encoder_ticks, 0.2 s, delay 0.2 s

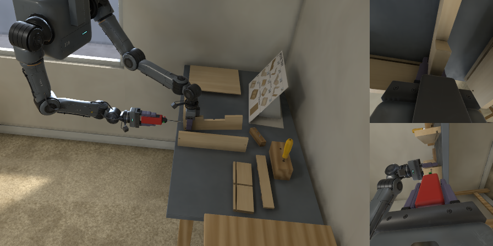R joints -3 -3 -56 68 40 20 -82, 443 94 47, 95 32 0, 2 -5 -100, 46. L joints 37 -5 -7 49 -8 -86 35, 620 153 26, 1 0 -100, 33 -95 0, 19. Torso joints 501. Base. Camera 1054 -1284 1192, -24 76 -61, 93 36 8
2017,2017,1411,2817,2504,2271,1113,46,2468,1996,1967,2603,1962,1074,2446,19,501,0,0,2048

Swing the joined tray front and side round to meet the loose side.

2001,2033,1408,2854,2503,2257,1116,36,2441,1991,1974,2637,1953,1068,2442,0,501,0,0,2048
